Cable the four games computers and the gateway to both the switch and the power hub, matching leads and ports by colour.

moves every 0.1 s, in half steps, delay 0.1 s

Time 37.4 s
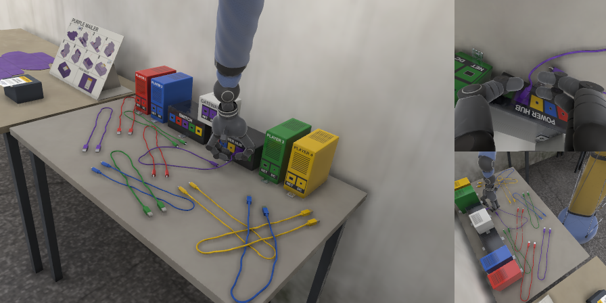C530 R520655517517596520405511529022t500477659i515521660m485522660e506496419

R481464481494500505500
R464454480491504508500
R454452488488508511500
R439462508486516512500e493496542
R432482531484524512500e483502581
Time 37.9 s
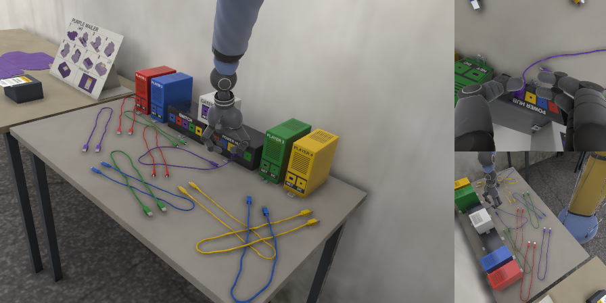C530 R514646514513598515405508531022t500477659i515521660m485522660e507494414

R431510554485530508500e472512617
R435538561486534506500
R445558556488534505500
R455566543490530505500
R469562526493520502500
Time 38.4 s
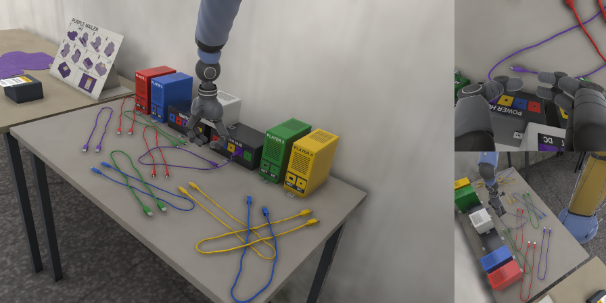C530 R498652526507600501416506554022t500477659i515521660m485522660e501497440

R478550516496512501500
R487536507498506499500
R496526501
R499516497
R499508497
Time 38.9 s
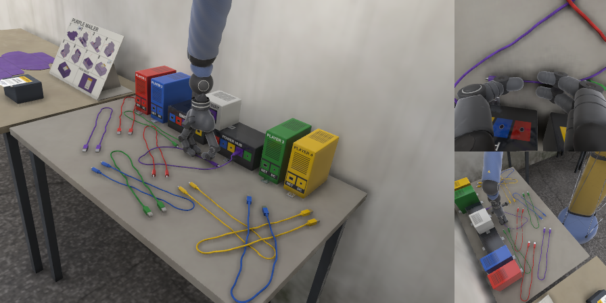C530 R493665530506600495422507562022t500477659i515521660m485522660e494504453

R499502497
hold
Rt500501500i500501501
hold
Rm500501501
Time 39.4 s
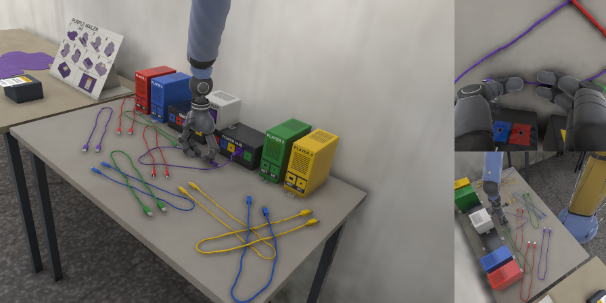C530 R493666530506600496422507562022t500476658i515521659m485521659e494505453

R497502497
R489502495
R480502492m500501502
R464502487t500501501i500502502
R455502484m500502502
R451502483i500503502m500503502
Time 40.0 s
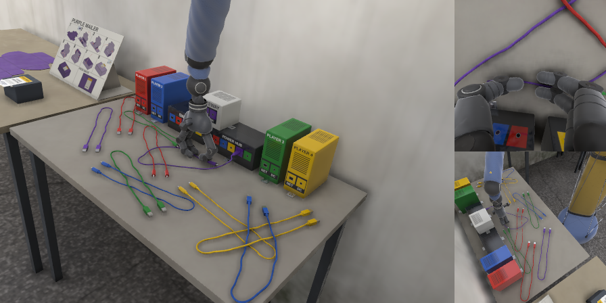C530 R490666529506600496422507562021t500477658i515520659m485520659e494505453

R451500483e495502509
R461494484499500502500t500500501i500503502m500503502e496498505
R474484490501500503500i500503502m500503502
R488462492503500505500
R495444494506500506500i500499499m500500499
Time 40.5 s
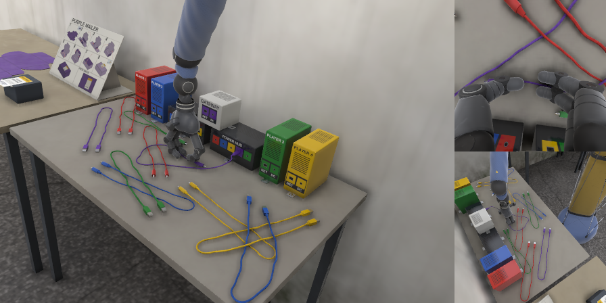C530 R480665526505600496422506563023t500478659i515523661m485522661e495504452

R499440497506500506500m500499499
R499454497505500506500t500499500
R498474499t500500499
hold
hold
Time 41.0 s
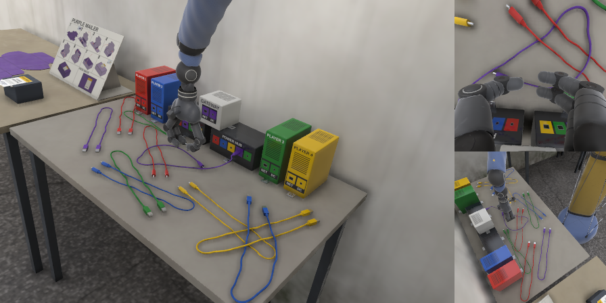C530 R480654526501600500422500563023t500477659i515522660m485522661e499499443

hold
hold
hold
hold
R499496496
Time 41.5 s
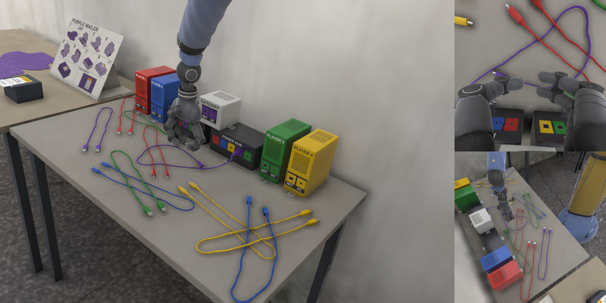C530 R480654526500600500422500563022t500478658i515522660m485522661e499499443

hold
hold
hold
R499492497500508500500
R501488496500518500500
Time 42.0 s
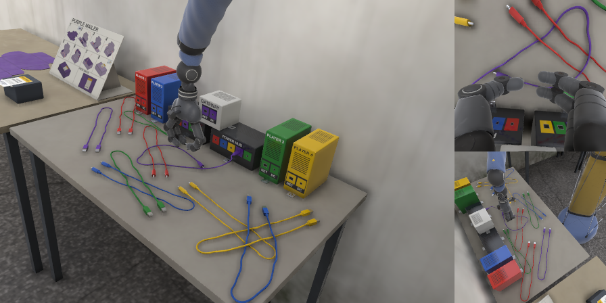C530 R480654526500600500422500563022t500477658i515522660m485522661e499499442

R506482494500532500500
R511476491500546500500
R514470490500560500500
R516466488500568500500e508492482
R517466486500570500500e508490482
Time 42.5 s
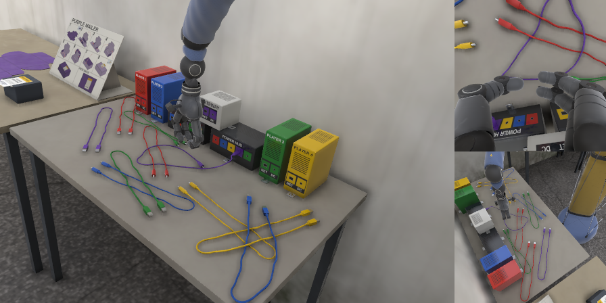C530 R483649524500600500452500588022t500477658i515522660m485522661e501498438

R518466489500572500500
R518474489500572500500
R521484486500572500500
R523496486500572500500
R526506485500570500500
